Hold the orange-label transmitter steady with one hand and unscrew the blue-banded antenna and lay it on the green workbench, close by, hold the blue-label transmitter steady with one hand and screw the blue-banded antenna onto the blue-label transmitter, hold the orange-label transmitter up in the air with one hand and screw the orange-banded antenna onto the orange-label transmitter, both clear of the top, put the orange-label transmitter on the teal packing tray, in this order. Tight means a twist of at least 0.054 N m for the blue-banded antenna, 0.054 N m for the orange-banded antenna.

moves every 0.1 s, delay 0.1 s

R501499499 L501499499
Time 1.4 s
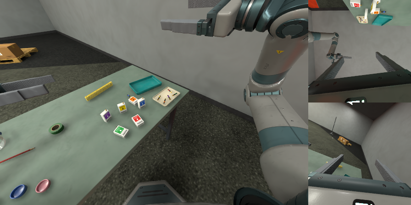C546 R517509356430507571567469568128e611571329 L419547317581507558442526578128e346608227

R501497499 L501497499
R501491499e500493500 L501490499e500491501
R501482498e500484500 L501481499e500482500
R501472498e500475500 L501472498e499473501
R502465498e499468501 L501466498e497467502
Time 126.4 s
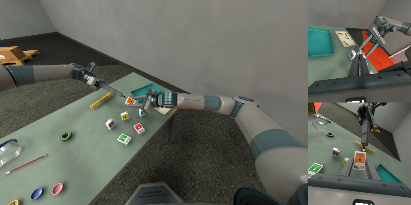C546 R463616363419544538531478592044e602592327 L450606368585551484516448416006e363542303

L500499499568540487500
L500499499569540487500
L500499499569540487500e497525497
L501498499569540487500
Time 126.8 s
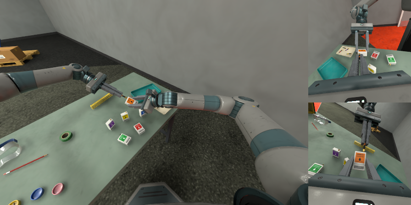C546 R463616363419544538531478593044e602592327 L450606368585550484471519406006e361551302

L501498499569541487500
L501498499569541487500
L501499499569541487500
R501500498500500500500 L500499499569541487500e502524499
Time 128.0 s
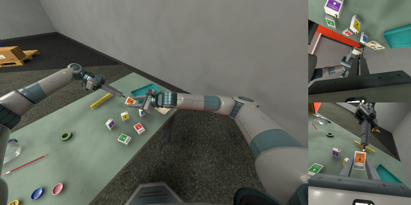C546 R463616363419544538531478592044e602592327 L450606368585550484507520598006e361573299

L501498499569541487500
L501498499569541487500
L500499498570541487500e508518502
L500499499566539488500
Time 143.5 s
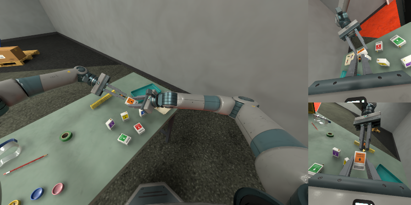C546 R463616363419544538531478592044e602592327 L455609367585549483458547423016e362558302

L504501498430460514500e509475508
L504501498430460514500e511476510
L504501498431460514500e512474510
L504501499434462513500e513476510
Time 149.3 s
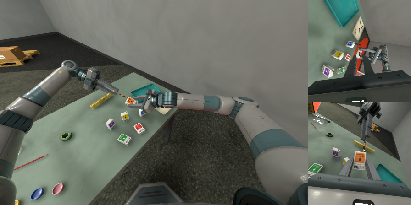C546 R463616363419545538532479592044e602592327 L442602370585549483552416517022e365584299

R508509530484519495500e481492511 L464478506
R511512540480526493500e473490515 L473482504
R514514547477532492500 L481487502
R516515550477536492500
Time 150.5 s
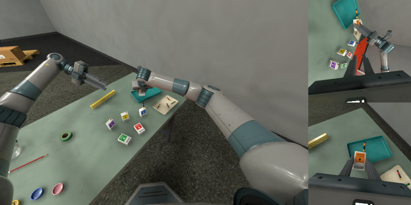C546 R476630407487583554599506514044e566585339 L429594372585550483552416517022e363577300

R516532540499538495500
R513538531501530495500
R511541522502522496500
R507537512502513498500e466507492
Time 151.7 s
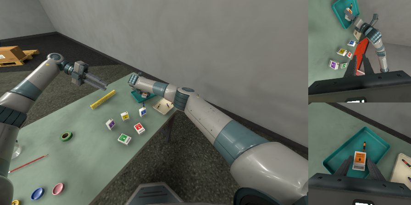C546 R482651422518584550594500466061e537586337 L429595372585549483552416517022e364578300

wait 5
R502498498
hold
hold
R501498499
hold
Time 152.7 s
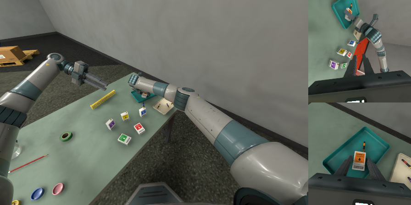C546 R482651422519584550594500466061e538586337 L429594372585549483552416517022e364578300

hold
R500496497
R500493495
R499487492
R498481488500500500504
R497473484
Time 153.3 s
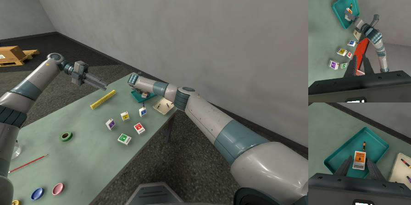C546 R481649421518584551594500466061e538585337 L429595372585549483552416517022e364578300

R495465481500500500506
R494458480
R494453479500500500504
R494453479
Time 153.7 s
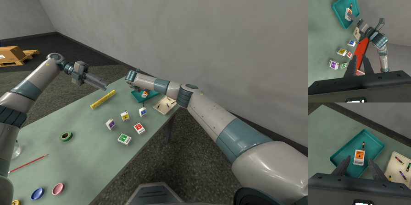C546 R479639416518584551594500466071e541582338 L429594372585549483552416517022e364578300

R495455481
R497465484
R498474489
hold
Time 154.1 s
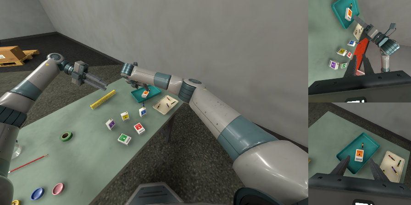C546 R477626410518584551594500466075e543575340 L429595372585549483552416517022e364578300

hold
hold
hold
hold
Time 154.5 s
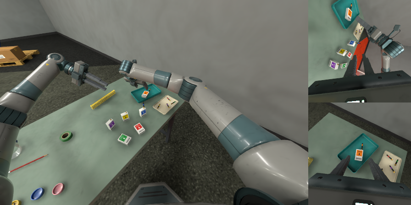C546 R477622409518584551594500466075e543574341 L429595372585549483552416517022e364578300

hold
hold
hold
hold
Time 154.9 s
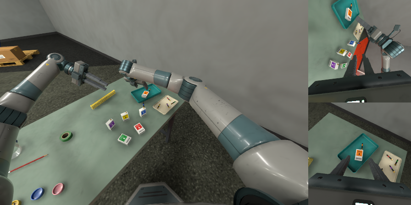C546 R477622409518584551594500466075e542574341 L429594372585549483552416517022e364578300

hold
hold
hold
hold
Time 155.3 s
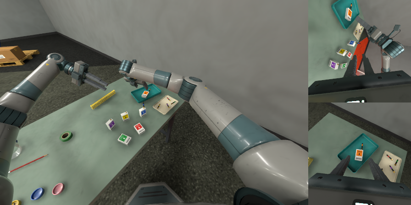C546 R477622409518584551594500466075e542574341 L429595372585549483552416517022e364578300

done
